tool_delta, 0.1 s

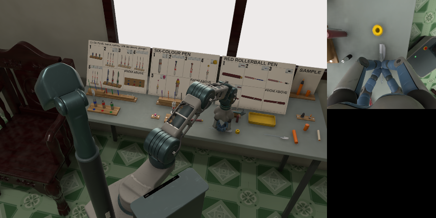R 318 1156 1102, 0 100 0, -85 0 -52, 6, tips 0 -12 156, 12 0 156, 0 13 156, -12 0 156. Base. Camera 1181, 0 68 74, 100 1 0

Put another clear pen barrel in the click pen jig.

R500500477500500500494t500503498i492500497m500492497r508500496 B500500500
